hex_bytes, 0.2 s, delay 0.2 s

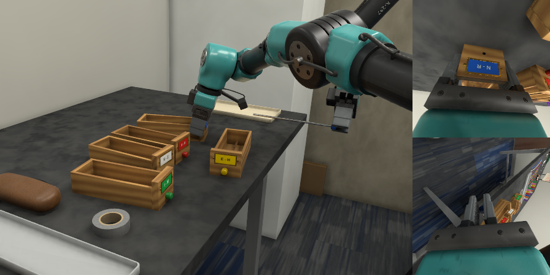R 336 291 855, -32 70 -64, -30 -72 -63, 12. L -10 349 985, -24 97 3, -15 0 -99, 70. Camera 1163, 1 36 93, 100 -3 0

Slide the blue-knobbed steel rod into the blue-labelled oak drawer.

7EC83082D6EE80B7E8FE97CA7FF7368008008005CF
